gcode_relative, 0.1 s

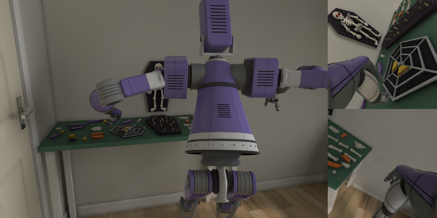R 360 -406 161, 0 0 -100, 98 18 0, 72, tips 15 -12 123, 15 106 124, 6 44 74, -10 40 66. L 288 541 57, 36 26 -89, -84 50 -19, 14, tips 15 -26 125, 15 -67 126, 7 -43 74, -10 -40 66. Base. Camera -942 205 469, 97 3 -25, 4 -100 1

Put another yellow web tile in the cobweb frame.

T1 G91 G1 X0.0 Y0.0 Z0.0 A0.0 B0.0 C0.0 S71.7
T2 G91 G1 X-9.2 Y26.3 Z-0.3 A-1.6 B2.1 C5.5 S14.0
